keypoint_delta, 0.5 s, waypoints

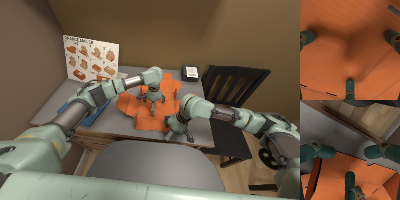R 102 582 241, -23 97 -3, -97 -23 9, 48, tips 0 -32 133, 27 16 133, -28 16 132. L 22 598 425, 1 100 0, -82 1 58, 118, tips 0 67 147, 58 -34 147, -58 -33 147. Base. Head 5 52. Camera 615, 0 79 61, 100 0 0

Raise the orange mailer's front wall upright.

R501501503504501499495499500t500500500i500500500m500500500 L499515498512499491488499509t500498501i492498502m504502501 B500500500 E501500
